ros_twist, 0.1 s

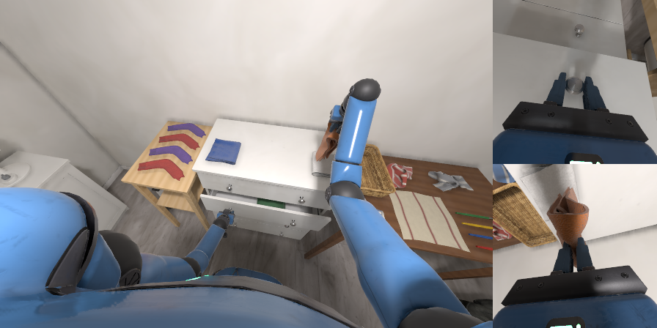R 727 -245 625, 38 -4 -92, 10 99 0, 13. L 483 204 69, 64 1 -77, -1 100 0, 34. Base. Head 11 52. Camera 106 17 1084, 61 12 -78, 20 -98 0

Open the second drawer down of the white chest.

right_twist: {linear: {x: 0.000, y: 0.000, z: 0.000}, angular: {x: 0.00, y: 0.00, z: 0.00}}
right_gripper: {position: 0.007}
left_twist: {linear: {x: -0.022, y: 0.001, z: 0.000}, angular: {x: 0.00, y: 0.00, z: 0.00}}
left_gripper: {position: 0.024}
cmd_vel: {linear: {x: 0.000, y: 0.000}, angular: {z: 0.00}}
head: {pan: 0.00, tilt: 0.00}
